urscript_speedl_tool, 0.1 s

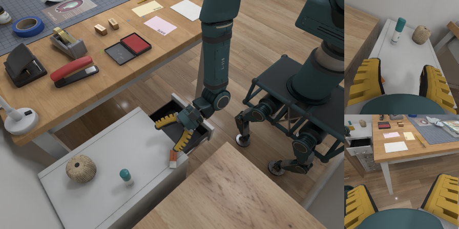R 392 327 1098, -80 46 -38, -50 -18 85, 87. L -22 566 289, -77 35 -54, -63 -23 74, 64. Camera 1260, -1 83 55, 100 1 0

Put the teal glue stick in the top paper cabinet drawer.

speedl(in_tool([0.000, 0.000, 0.001, 0.00, 0.00, 0.00]), a=5) # right
rq_move(1) # right
speedl(in_tool([0.072, -0.051, 0.128, -0.20, 0.05, 0.62]), a=5) # left
rq_move(72) # left
